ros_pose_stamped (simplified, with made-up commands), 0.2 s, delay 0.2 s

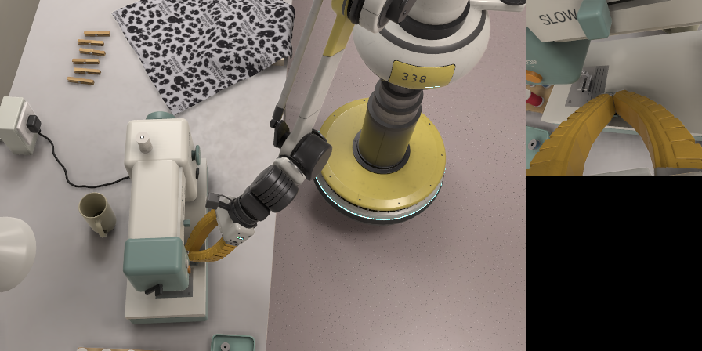R 638 -491 89, 35 -67 -66, -92 -38 -11, 0. Camera 1059 -271 1321, -45 -6 -89, -10 99 -2
pose: {position: {x: 0.6380, y: -0.4914, z: 0.0893}, orientation: {x: 0.745, y: -0.524, z: 0.369, w: 0.187}}
gripper: {position: 0.0000}

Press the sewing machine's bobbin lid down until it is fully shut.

pose: {position: {x: 0.6390, y: -0.4883, z: 0.0727}, orientation: {x: 0.748, y: -0.524, z: 0.362, w: 0.186}}
gripper: {position: 0.0001}
